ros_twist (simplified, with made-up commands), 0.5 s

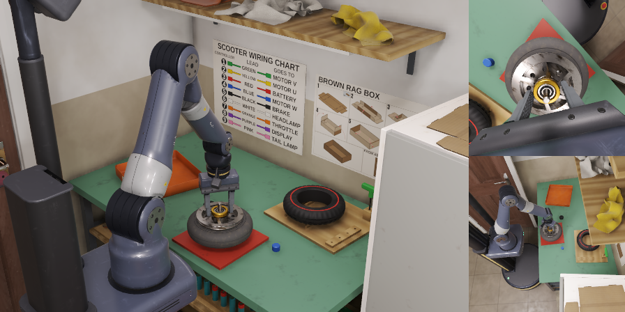R 419 104 113, 0 0 -100, -86 51 0, 57. Base. Camera -595 -1011 1060, 62 64 -45, 72 -70 -1

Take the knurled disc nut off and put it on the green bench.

twist: {linear: {x: 0.001, y: -0.001, z: 0.001}, angular: {x: 0.00, y: 0.00, z: 0.43}}
gripper: {position: 0.039}
cmd_vel: {linear: {x: 0.000, y: 0.000}, angular: {z: 0.000}}
